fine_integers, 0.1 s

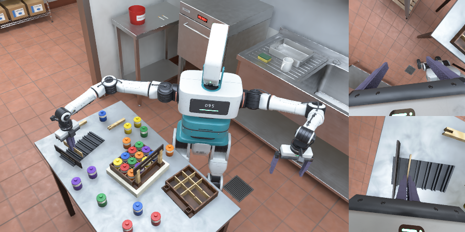R 261 -744 70, 0 0 -100, -86 51 0, 3. L 432 378 249, 0 0 -100, -1 -100 0, 128. Base. Camera 1325 -121 1406, -72 -4 -69, -9 100 4
26085,-74427,7045,15604,-27259,60,317,43242,37821,24869,31399,-128,19,12800,0,0,0

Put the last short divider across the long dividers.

27569,-73005,10350,16101,-26979,55,17,43239,37830,24866,31395,-130,20,12800,0,-1,-1
